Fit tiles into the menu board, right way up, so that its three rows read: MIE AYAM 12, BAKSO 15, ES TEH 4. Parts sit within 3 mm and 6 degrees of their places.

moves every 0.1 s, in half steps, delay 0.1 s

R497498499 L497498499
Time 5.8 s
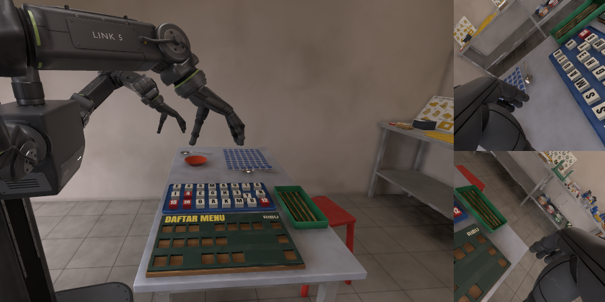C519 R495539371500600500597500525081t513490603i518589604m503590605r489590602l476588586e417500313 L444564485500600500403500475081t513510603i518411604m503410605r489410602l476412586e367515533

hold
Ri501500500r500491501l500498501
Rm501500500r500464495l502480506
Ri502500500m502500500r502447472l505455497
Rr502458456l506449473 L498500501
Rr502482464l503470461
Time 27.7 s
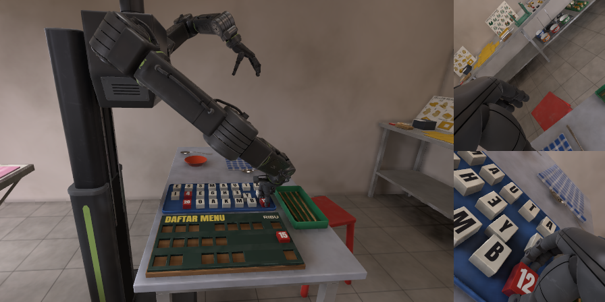C519 R538618443500600500487500599033t512515605i520560606m505561606r491534555l482533550e502536373 L519506500500600500401500489081t513510603i518411604m503410605r489410602l476412586e449457558

R499450494t501513497i499495498m500497498r500500498l500500498
R502444472t501518496i499493498m500495497l501500498e512464456
R503454443r500500497e503466443
R507466410500502500500i499491498m499493498l501501498e491472428
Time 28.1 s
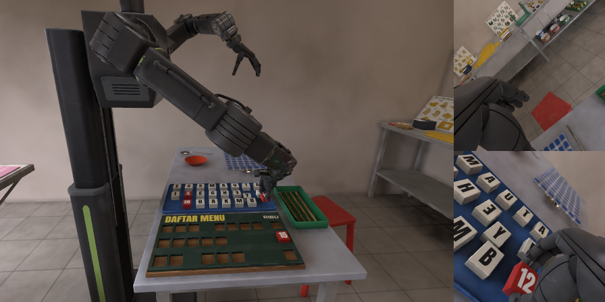C519 R539611441501600500487500599032t512517604i520560605m506561605r491534554l482533548e504532369 L519506500500600500401500489081t513510603i518411604m503410605r489410602l476412586e449457558

R508474385r500500498e477478418
R511482369500504500500r500500498l500500498e471482418
R512490367e468486426
R511502378m500493498r500500498l500500498e470492443
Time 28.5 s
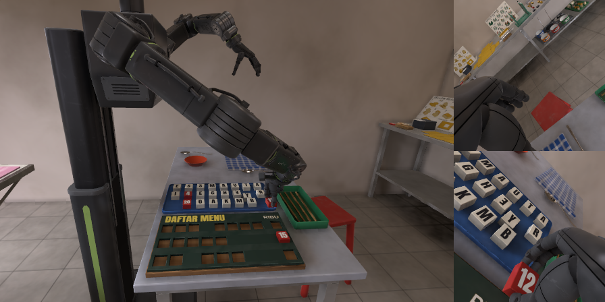C519 R541607423501600500489500599031t512517604i520560605m505561605r492534551l482533546e501528356 L519506500500600500401500489081t513510603i518411604m503410605r489410602l476412586e449457558

R508508398e475496459
R506508435r500501498l500501498
R502504468
hold
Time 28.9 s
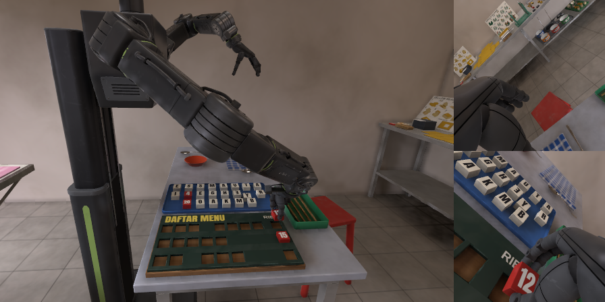C519 R543608408501600500489500599031t512517604i520560605m505561605r492534549l482534544e496527347 L519506500500600500401500489081t513510603i518411604m503410605r489410602l476412586e449457558

Rr500501498l500501499
hold
R497498499
R497506499500504500500
R496518500500508500500
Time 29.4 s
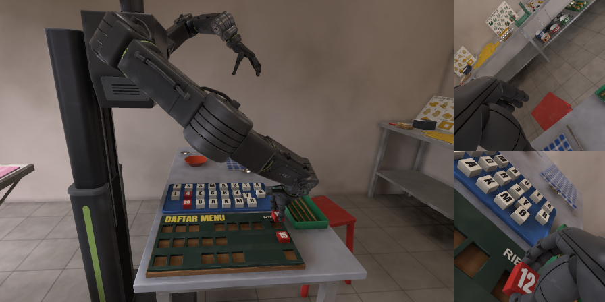C519 R543608407500600500490500599031t512517604i520560605m505561605r492535547l482535543e496527347 L519506500500600500401500489081t513510603i518411604m503410605r489410602l476412586e449457558

R494528501500510500500
R494528501
R496524500
R498518501
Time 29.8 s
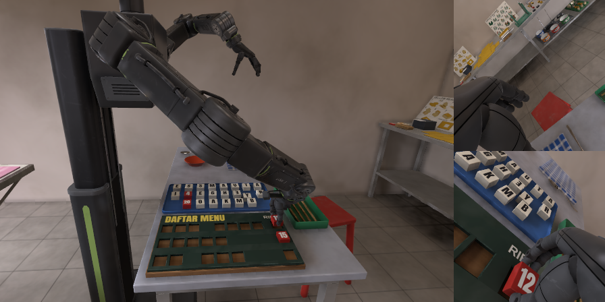C519 R542613407500600500494500600031t512517604i520560605m505561605r492535547l482535542e495529347 L519506500500600500401500489081t513510603i518411604m503410605r489410602l476412586e449457558

R498512501
hold
hold
hold
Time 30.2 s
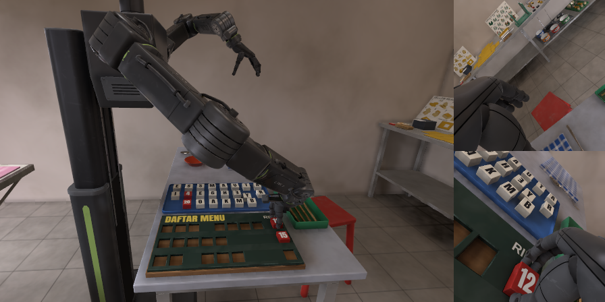C519 R542615407500600500494500600031t512517604i520560605m505561605r492535547l482535542e495530349 L519506500500600500401500489081t513510603i518411604m503410605r489410602l476412586e449457558

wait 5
Rt501508499i500496499m500496499
R497498499500502500500t499500500i500499500m500499500
Rt500499500i500501500m500501500
R498494501t500499500i500502500m500502500
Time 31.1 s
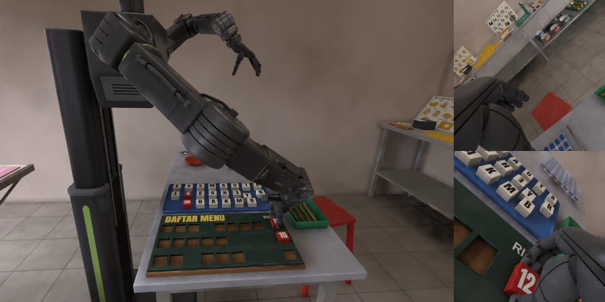C519 R542615407500600500495500600033t512515604i520561605m505561605r492535547l482535542e495530349 L519506500500600500401500489081t513510603i518411604m503410605r489410602l476412586e449457558

R498480501t500499500i500503500m500502500
R496466504500498500500t500498500i500503500m500503500
R481464520t501493500i500509500m500508500r500500502l500499503
R462470541500496500500r500499503
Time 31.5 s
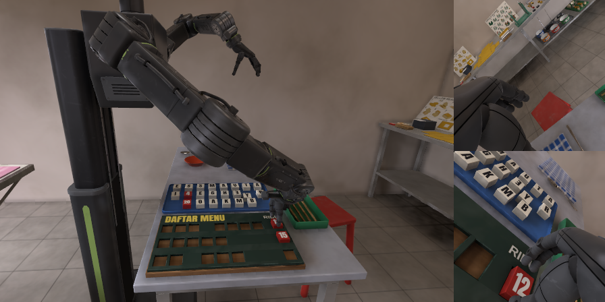C519 R542611407500600499495501600039t512513604i520564605m505565605r492535547l482535543e495529347 L519506500500600500401500489081t513510603i518411604m503410605r489410602l476412586e449457558

R440480568i500505500r500497504l501498505e508488498
R423486589500496500500r500499505l500500503e513490509
R413490603l500500502e519494520
R408494608503496501500r500501503l500500501e519502529
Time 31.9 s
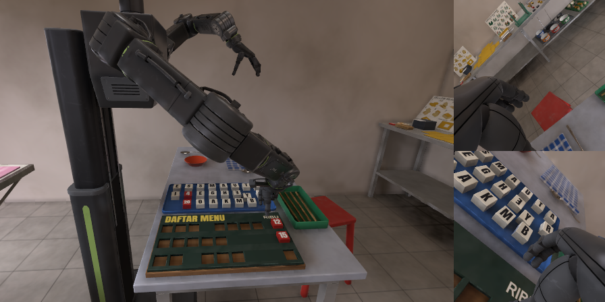C519 R532608418500600499493501600051t513508604i520571605m505571605r492533553l482534548e496526346 L519506500500600500401500489081t513510603i518411604m503410605r489410602l476412586e449457558

R407494606503496501500r500500502l500500501
R407496606503496501500l500500501
R407498606501496502500
R408502608501496502500l501499501
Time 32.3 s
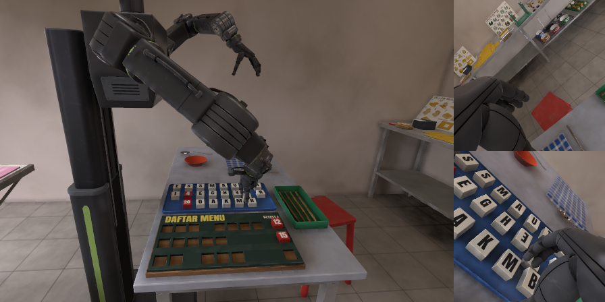C519 R517608436500600500491500600051t513507604i520571605m505571605r492534555l481534549e499527352 L519506500500600500401500489081t513510603i518411604m503410605r489410602l476412586e449457558

R408504608501496502500l501499501
R407506606502496499500
R409506605502496499500
R408510603
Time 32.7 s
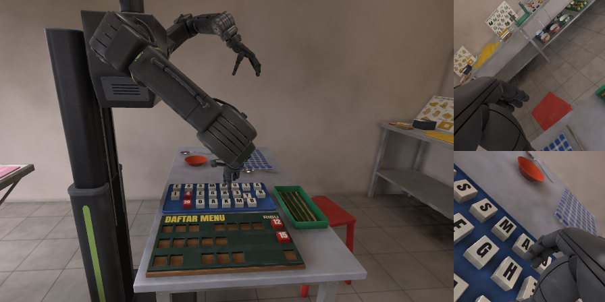C519 R502609454500600500488500599051t513507604i520571605m505571605r492534555l482533550e500534362 L519506500500600500401500489081t513510603i518411604m503410605r489410602l476412586e449457558

R419512593
R432514578502498499500
R456510551
hold
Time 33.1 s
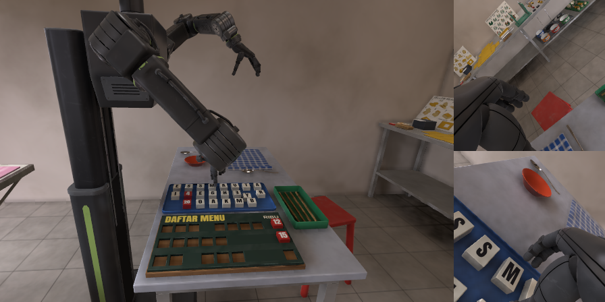C519 R489611469500600500487500599051t513507604i520571605m505571605r492534555l482533550e497543374 L519506500500600500401500489081t513510603i518411604m503410605r489410602l476412586e449457558

R490500507
hold
hold
hold
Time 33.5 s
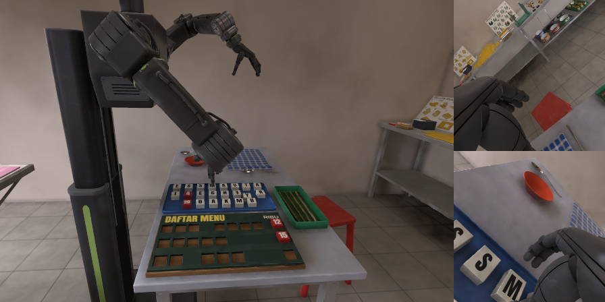C519 R487611471500600500486500599051t513507604i520571605m505571605r492534555l482533550e495545377 L519506500500600500401500489081t513510603i518411604m503410605r489410602l476412586e450457558

hold
hold
R500500496
hold
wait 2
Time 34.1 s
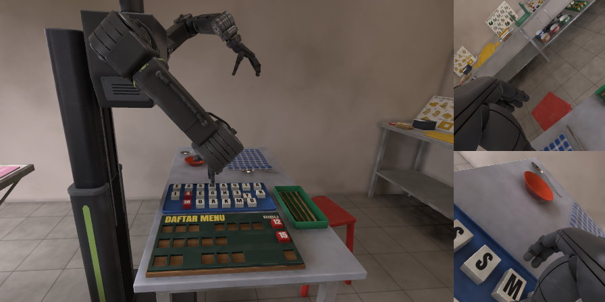C519 R488612471500600500486500599051t513507604i520571605m505571605r492534555l482533550e495545377 L519506500500600500401500489081t513510603i518411604m503410605r489410602l476412586e449457558

hold
R496516497500506500500t500506500i500495500m500495500
R496530497499510503500
R496536497t500505500i500495500m500495500
R496530497500506500500t500504500i500495500m500495500
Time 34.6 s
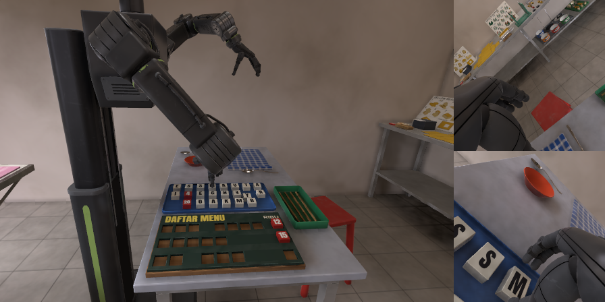C519 R487615471499600500490500599042t513512604i520567605m505567605r492534555l482533550e494546377 L519506500500600500401500489081t513510603i518411604m503410605r489410602l476412586e449457558

R499520498t500504500i500495500m500495500
Rt500504500i500494500m500495500
R499502498t500504500i500494500m500495500
R497496499t500502500i500498500m500499500
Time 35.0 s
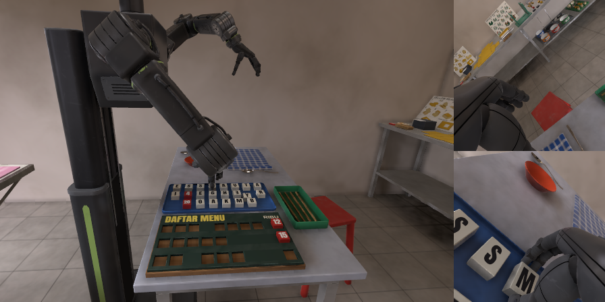C519 R487618471499600500491500600034t513515604i520561606m505561605r492534555l482533550e492548378 L519506500500600500401500489081t513510603i518411604m503410605r489410602l476412586e449457558

R496474497t501508499i499497499m500498499r500500499l500500499
R501452493t501514497i499495498m500495498r500500497l500500498
R514448473t501516497i499493498m500494498e524470468
R530460447t501516497i499491498m500492498l501500498
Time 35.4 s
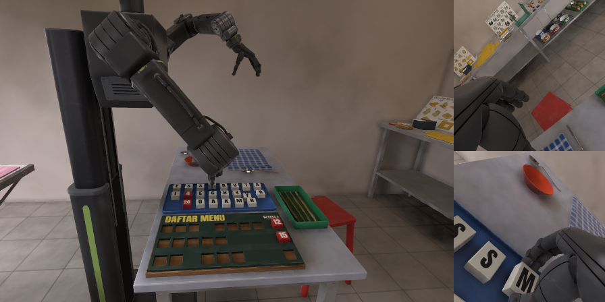C519 R487613470500600500491500600032t513516604i520561605m505561605r492534553l482533548e493547377 L519506500500600500401500489081t513510603i518411604m503410605r489410602l476412586e450457558

R549474418r500500498l501501498
R563480393r500500498
R572484380r500500498l500500498
R574486374
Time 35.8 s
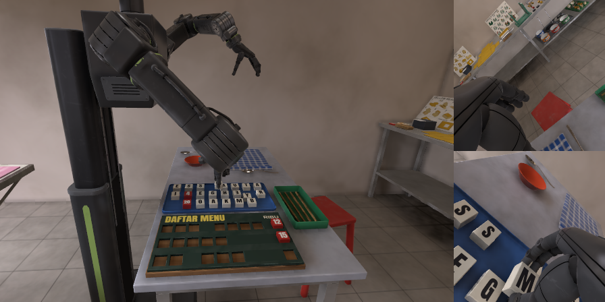C519 R496609457500600500491500600031t513516604i520560605m505560605r492534551l483534546e497540366 L519506500500600500401500489081t513510603i518411604m503410605r489410602l476412586e450457558

R574490374500498500500r500500498l500500498
R573492373
R576496373
R576498373i499492499r500501499l500501499
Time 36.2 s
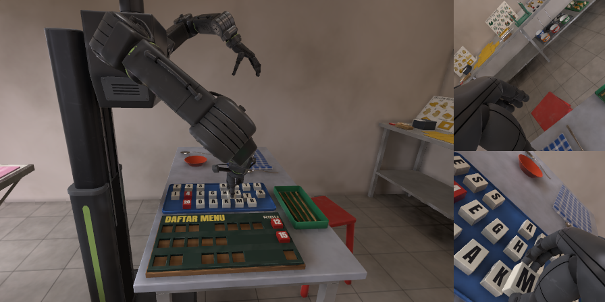C519 R508607436500600500490500600031t513516604i520560605m505560605r492534549l482533544e498529352 L519506500500600500401500489081t513510603i518411604m503410605r489410602l476412586e449457558

R576500373
R572502375
R565506388
R554508406r499501499l500501499
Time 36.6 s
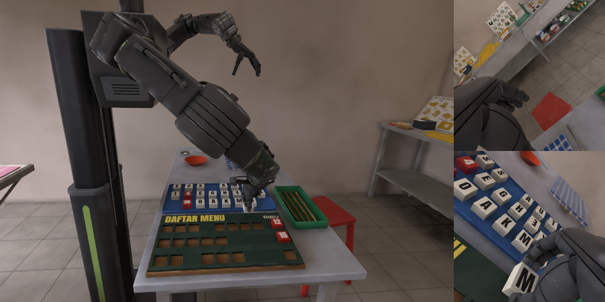C519 R521608416500600500491500600031t513516604i520560606m505560605r492534548l482534543e494523341 L519506500500600500401500489081t513510603i518411604m503410605r489410602l476412586e449457558

R535506440500498500500
hold
hold
hold
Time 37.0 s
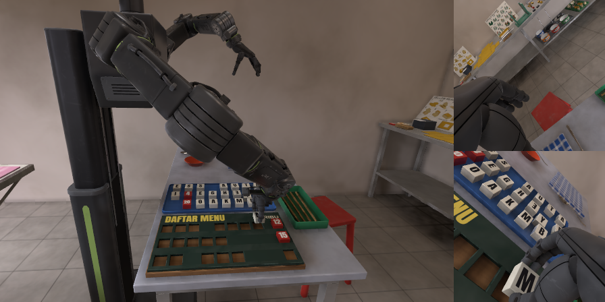C519 R528609406499600501490499599031t513516604i520560606m505560605r491535547l482535543e491523338 L519506500500600500401500489081t513510603i518411604m503410605r489410602l476412586e449457558

hold
hold
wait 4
R496510502500502500500
R496522500500504500500
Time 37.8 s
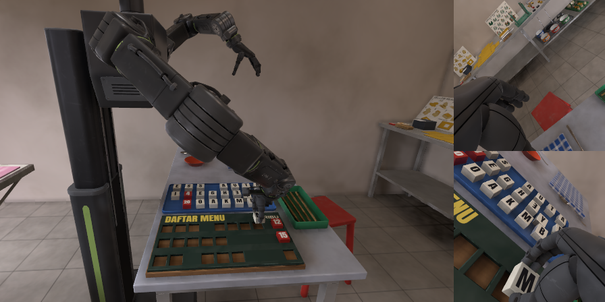C519 R528609406499600500490500599031t513516604i520560606m505560605r491535547l482535542e491523338 L519506500500600500401500489081t513510603i518411604m503410605r489410602l476412586e449457558

R496528500
R497524499
R498518501e505506511
R498516501
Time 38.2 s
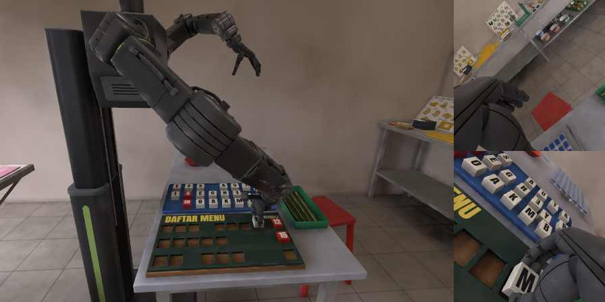C519 R527613406499600500492500600031t513516604i520560606m505560605r491535547l482535542e491526339 L519506500500600500401500489081t513510603i518411604m503410605r489410602l476412586e449457558

R498510501
R497506499
hold
hold
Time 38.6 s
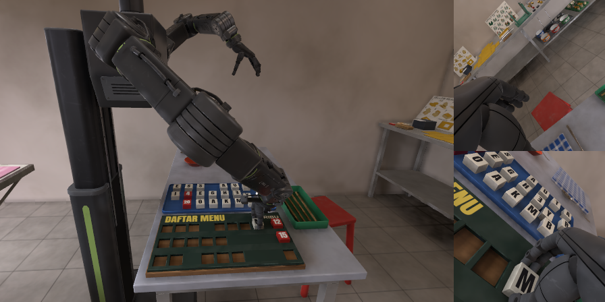C519 R527615406499600500492500600031t513516605i520560606m505560605r491535547l482535542e491526341 L519506500500600500401500489081t513510603i518411604m503410605r489410602l476412586e450457558

hold
Rt501513498i500495499m499495499r500501500
Rt500504500i500498500m500498500
Rt500499500i500501500m500501500r500499500
R499494498t500499500i500501500r500499500
